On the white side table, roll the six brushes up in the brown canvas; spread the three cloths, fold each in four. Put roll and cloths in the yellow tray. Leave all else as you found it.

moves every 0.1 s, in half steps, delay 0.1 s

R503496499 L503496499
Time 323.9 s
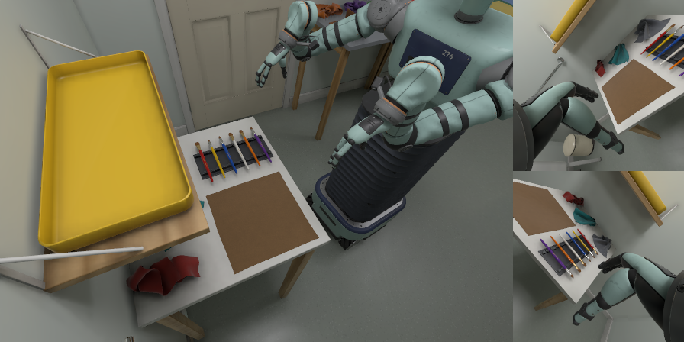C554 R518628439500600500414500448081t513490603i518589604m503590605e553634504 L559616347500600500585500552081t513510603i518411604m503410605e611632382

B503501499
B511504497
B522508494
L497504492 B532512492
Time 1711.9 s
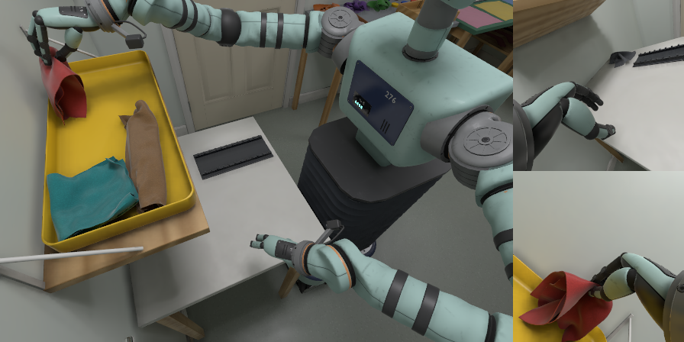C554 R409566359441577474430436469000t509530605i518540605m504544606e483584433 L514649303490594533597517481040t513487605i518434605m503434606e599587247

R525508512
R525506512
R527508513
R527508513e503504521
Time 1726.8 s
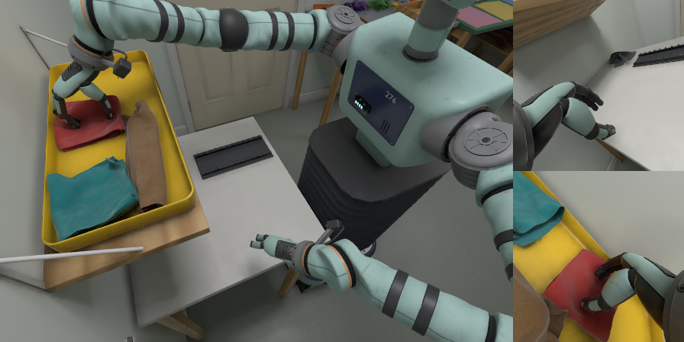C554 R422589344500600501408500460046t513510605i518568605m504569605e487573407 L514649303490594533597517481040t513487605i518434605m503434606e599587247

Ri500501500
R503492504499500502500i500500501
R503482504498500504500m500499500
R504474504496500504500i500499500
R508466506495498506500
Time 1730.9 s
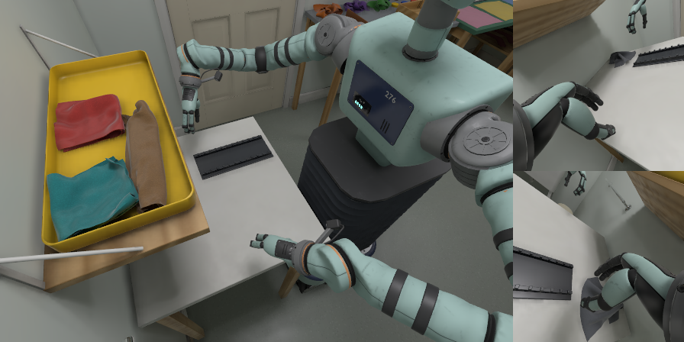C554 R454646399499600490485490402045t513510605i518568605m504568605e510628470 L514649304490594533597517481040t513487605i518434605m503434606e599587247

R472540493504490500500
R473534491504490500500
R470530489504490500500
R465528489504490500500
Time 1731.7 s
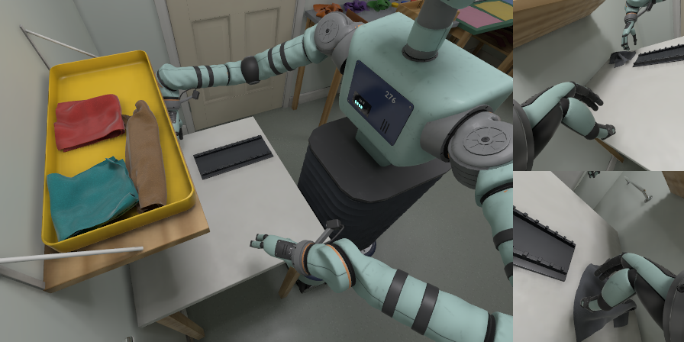C554 R439662395502600497501497400045t513510605i518568605m504568605e501628453 L514649304490594533597517481040t513487605i518434605m503434606e599587247

R476510490502496501500
R482506491502496501500
R488502496
hold
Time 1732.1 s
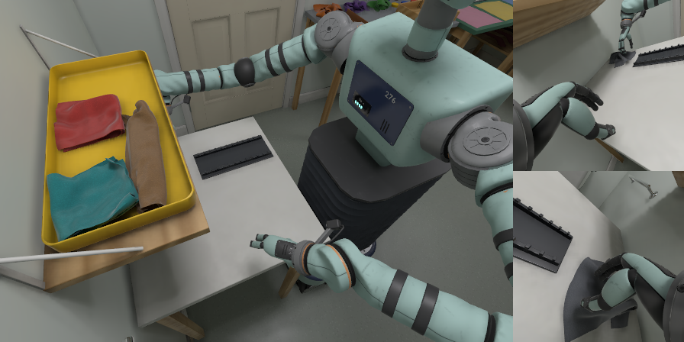C554 R434665393502600499505499400045t513510605i518568605m504568605e496625445 L514649304490594533597517481040t513487605i518434605m503434606e599587247

hold
hold
R504504502
R503512499
R503516499
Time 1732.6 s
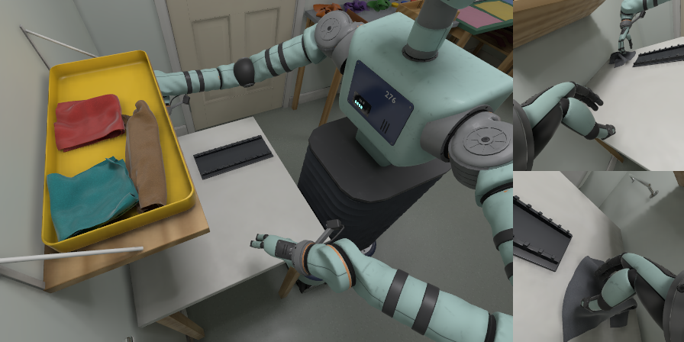C554 R434666393502600499505499400045t513510605i518568605m504568605e496625444 L514649304490594533597517481040t513487605i518434605m503434606e599587247

R502520501
R504522502502500501500
R504520502
R502516501
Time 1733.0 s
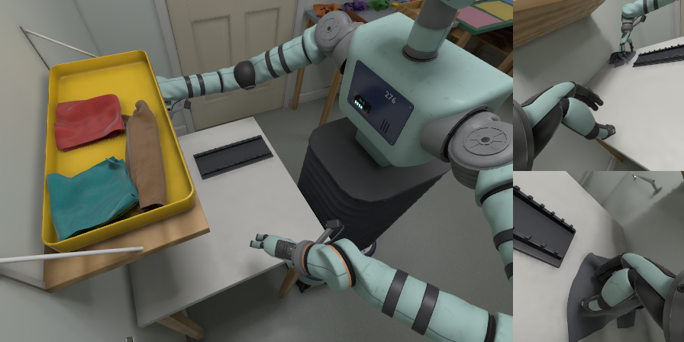C554 R434671393502600500505500400045t513510605i518568605m504568605e497626443 L514649304490594533597517481040t513487605i518434605m503434606e599587247

R502510501
R502504501
hold
hold
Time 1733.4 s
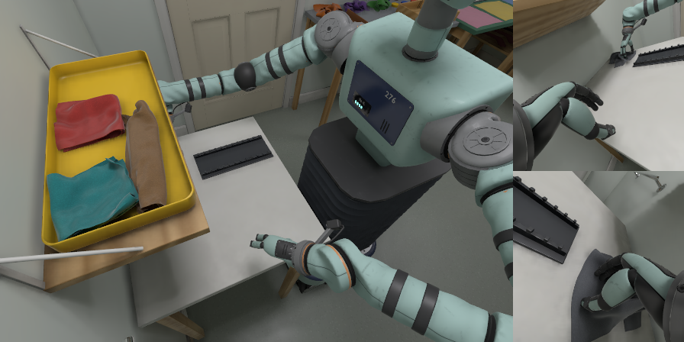C554 R434674393502600500505500400045t513510605i518568605m504568605e497627442 L514649304490594533597517481040t513487605i518434605m503434606e599587247

hold
R504498502
R504500502
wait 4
R504500497
R505500494
R509500487500498500500t500501499
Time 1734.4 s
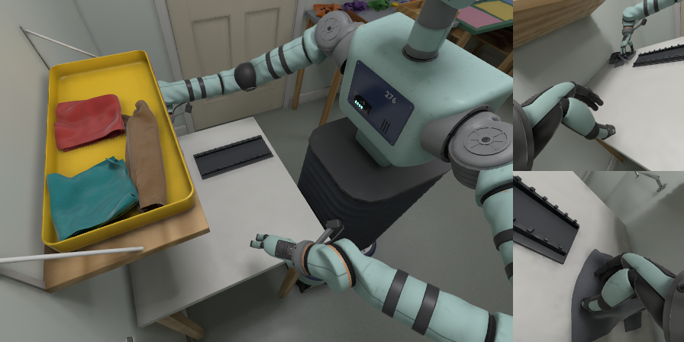C554 R434674392502600500505500400045t512510605i518568605m504568605e497627442 L514649304490594533597517481040t513487605i518434605m503434606e599587247

R511500479500496500500i500501500
R513500473498494499500m500501501
R516500468498494499500
R517500462500494500500t500500501
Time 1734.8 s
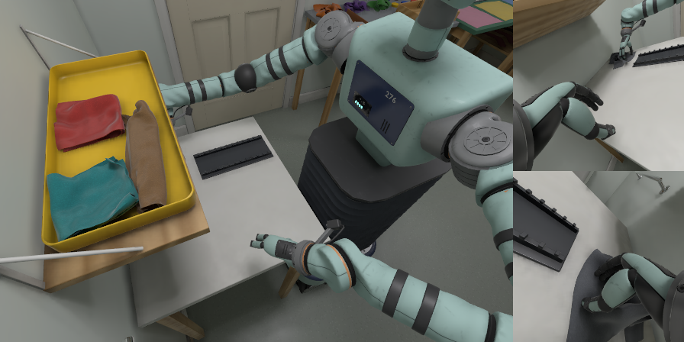C554 R436674388502600500507500400044t512511604i517567605m504567605e497628440 L514649304490594533597517481040t513487605i518434605m503434606e599587247

R518500460500494500500
R520500456500494500500m500503501
R520500456500492500500t501501500
R521500457500492500500
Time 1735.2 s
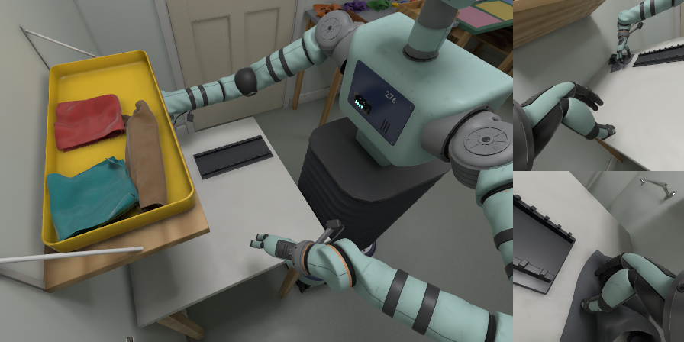C554 R439674379502600500512500401046t512509605i517568605m504567605e497628436 L514649304490594533597517481040t513487605i518434605m503434606e599587247

R521500457500492500500
R521500459500492500500
R521500459500494500500m499503501
R520500461500494500500t500501500
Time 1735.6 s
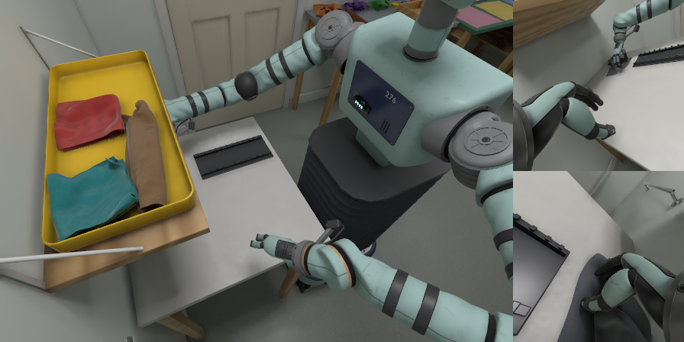C554 R443674370502600500518500402045t513510604i517568605m504567605e497629431 L514649304490594533597517481040t513487605i518434605m503434606e599587247

R521500463500492500500m500504501
R521500463500492500500
R522500460500492500500
R524500461500492500500
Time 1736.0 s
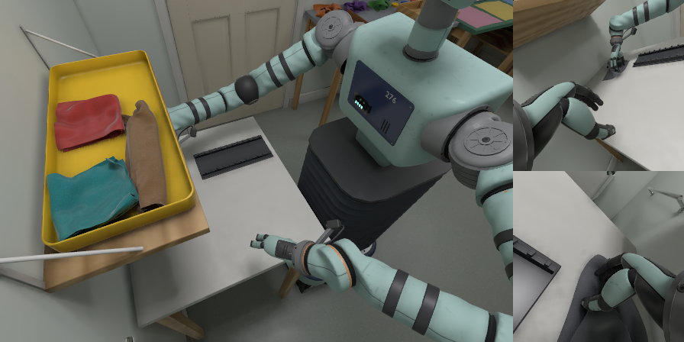C554 R447674362501600500523500403045t513511604i517568605m503568605e497629426 L514649304490594533597517481040t513487605i518434605m503434606e599587247

R526500462500492500500
R526500462500492500500
R525500463500492500500
R524500465500490500500
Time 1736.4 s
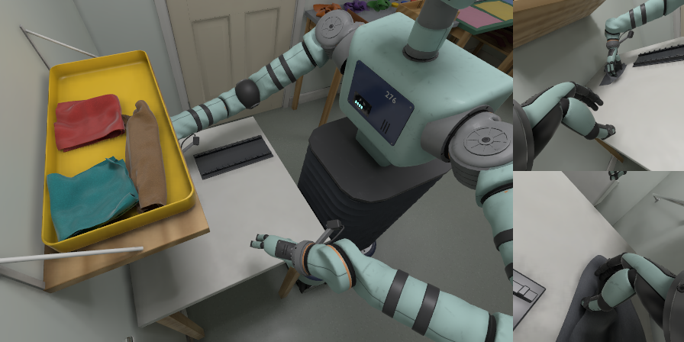C554 R452674353501600500529500404045t513511604i517568605m503568605e498629420 L514649304490594533597517481040t513487605i518434605m503434606e599587247

R524500465500492500500
R523500467501492498500
R523500471501492498500
R525500477500494500500t499500500
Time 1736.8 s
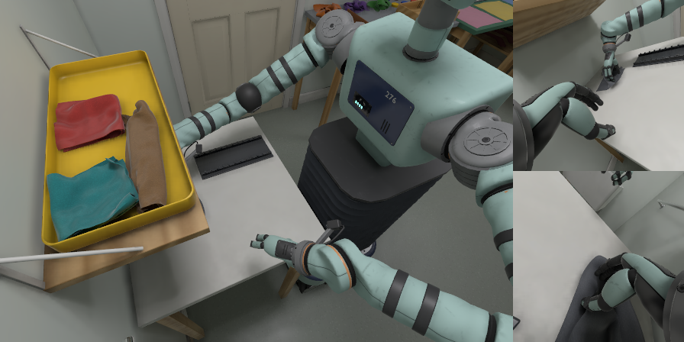C554 R457674345501600501535500406045t513511604i517568605m503569605e499628415 L514649304490594533597517481040t513487605i518434605m503434606e599587247

R529500479500494500500
R534500481500492500500
R538500486500492500500m500502501
R542500487500494500500
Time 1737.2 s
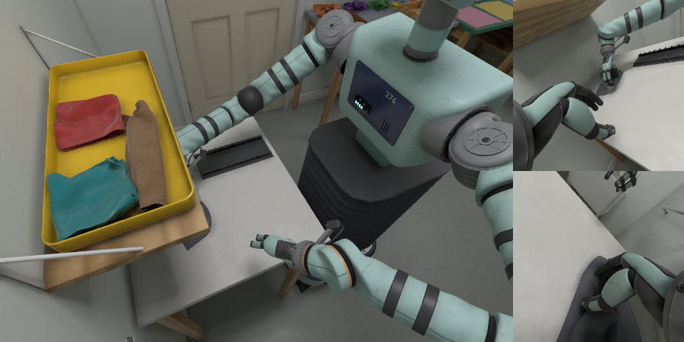C554 R462674340501600500539500408045t512511604i517568605m503569605e500629412 L514649303490594533597517481040t513487605i518434605m503434606e599587247

R544500488500494500500
R543500490501492498500
R542500492501492498500t501500500
R538500495m500501500
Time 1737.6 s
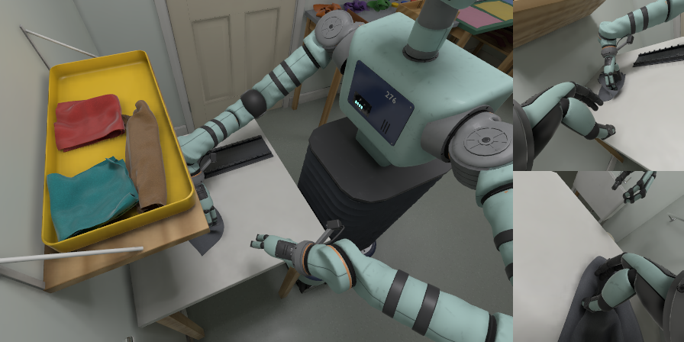C554 R471674337501600500544500410045t512511604i517568605m503569606e503633413 L514649303490594533597517481040t513487605i518434605m503434606e599587247

R535500497500496500500
R530500499500496500500
R521500502
R513500502501498498500
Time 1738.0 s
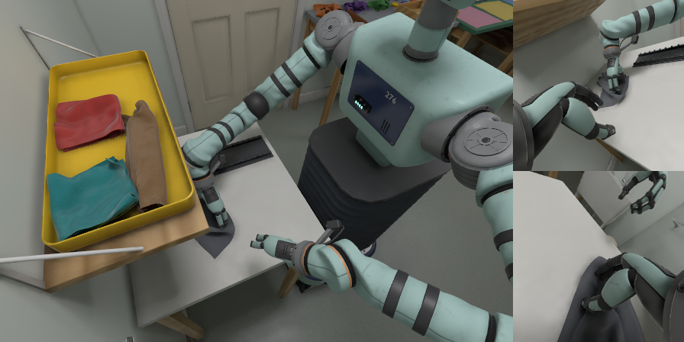C554 R478674336501600500547500411045t513511604i517568605m503569605e505636415 L514649303490594533597517481040t513487605i518434605m503434606e599587247

Rm501500501
hold
hold
R505500503
R512500504
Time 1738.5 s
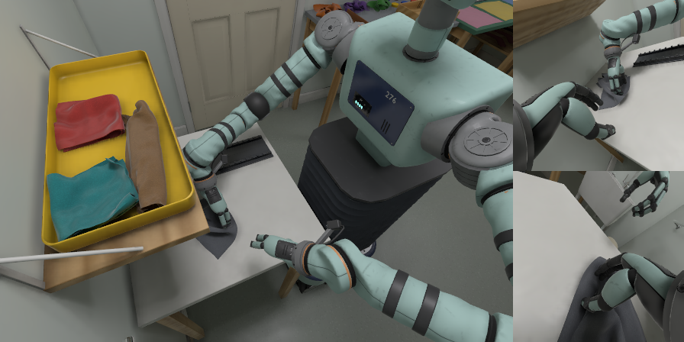C554 R480674335502600501547500412045t513511604i517568605m504568605e505636415 L514649303490594533597517481040t513487605i518434605m503434606e599587247

R517500506m500501500
R523500507
R530500508
R533498510
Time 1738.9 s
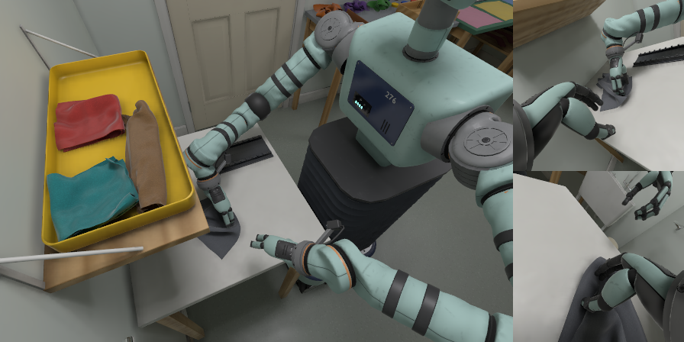C554 R483674336501600501547500412045t513511604i517568605m504568605e506638417 L514649303490594533597517481040t513487605i518434605m503434606e599587247

R535498511
R537500512m500501500
R539500511
R538500510
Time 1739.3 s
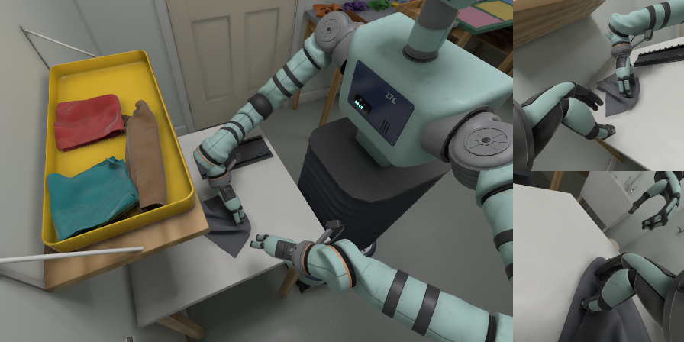C554 R490674338501600501547500412045t513511604i517568605m504568605e509641421 L514649303490594533597517481040t513487605i518434605m503434606e599587247

R538500510
R535500511m499501501
R531500509
R529500510
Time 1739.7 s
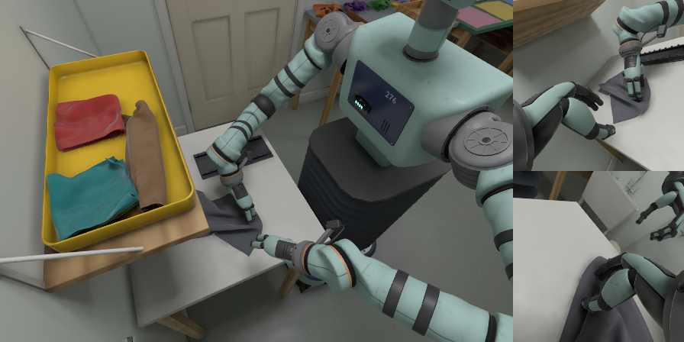C554 R498674340501600501547500412045t513511604i517568605m503568605e511644425 L514649303490594533597517481040t513487605i518434605m503434606e599587247

R525500508
R517500506
R512502504m501501500
hold
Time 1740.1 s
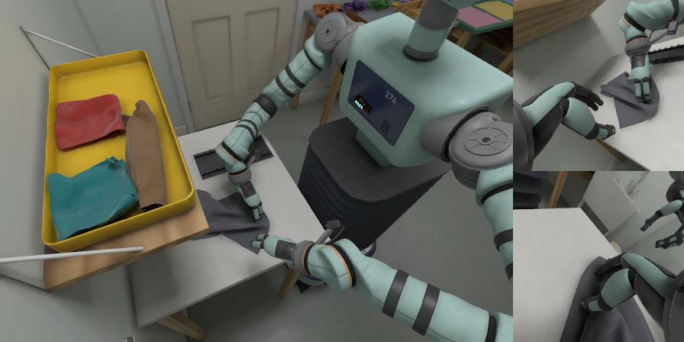C554 R503674341501600501547500412045t513511604i517568605m503568605e513645427 L514649303490594533597517481040t513487605i518434605m503434606e599587247

hold
R501500503m501501501
hold
L497500505t500503500i500497500m500498500
L490504511494502499500
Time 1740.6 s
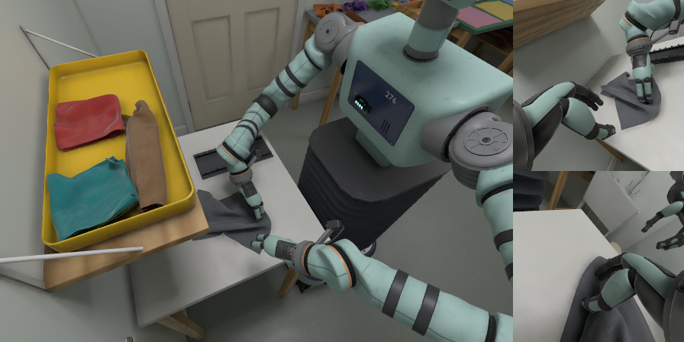C554 R504674341502600501547500412045t513510604i517568605m504568605e513645427 L514649304490594533597517481041t513487605i518434605m503434606e599587247

L483510516488504496500
L478516522486506497500t500501500
L474520525482508496500
L469522527480508495500
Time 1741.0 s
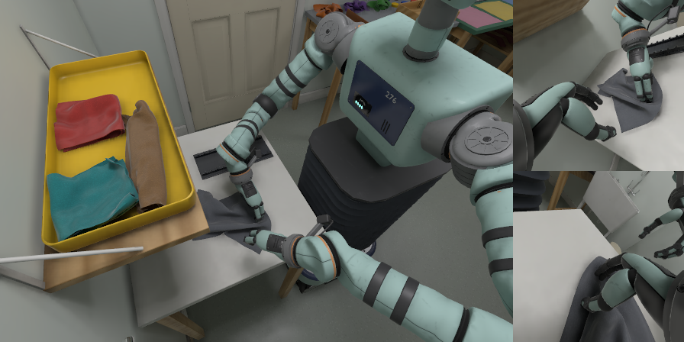C554 R504674341502600501547500412045t513510604i517568605m504568605e513646427 L509653307493597525596513476045t513490605i518432605m503432606e593590248

Rm500501500 L468524529480506495500
L471524528479506496500
L473526527481508497500
Rt500500501 L475526523484506496500
